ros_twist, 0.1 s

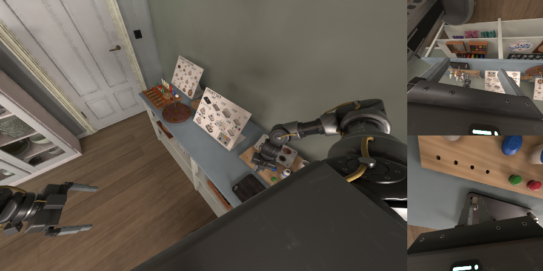R 304 -473 89, 0 0 -100, -78 -63 0, 14. L 389 250 319, -7 -57 -82, 99 -13 0, 110. Base. Camera 120 -35 815, 58 -29 -76, -45 -89 0

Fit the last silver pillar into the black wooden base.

right_twist: {linear: {x: 0.002, y: 0.050, z: -0.045}, angular: {x: -0.01, y: -0.01, z: 0.39}}
right_gripper: {position: 0.000}
left_twist: {linear: {x: 0.000, y: 0.000, z: 0.000}, angular: {x: 0.00, y: 0.00, z: 0.00}}
left_gripper: {position: 0.110}
cmd_vel: {linear: {x: 0.000, y: 0.000}, angular: {z: 0.00}}
